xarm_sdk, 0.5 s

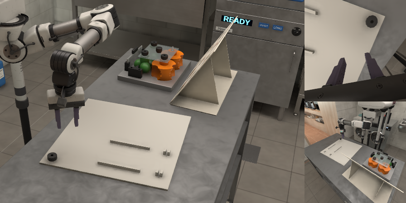R 585 -202 976, -1 1 -100, -79 -61 0, 44. Base. Camera 1216 -1181 1760, -28 81 -52, 93 36 5
arm.set_servo_cartesian([585.2, -202.4, 976.3, -179.9, 0.6, -52.6])
arm.set_gripper_position(343)
base.move(0.0, 0.0, 0.0)

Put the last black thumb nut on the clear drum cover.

arm.set_servo_cartesian([579.9, -290.0, 941.8, -179.9, 0.5, -42.7])
base.move(0.1, 0.0, 0.0)
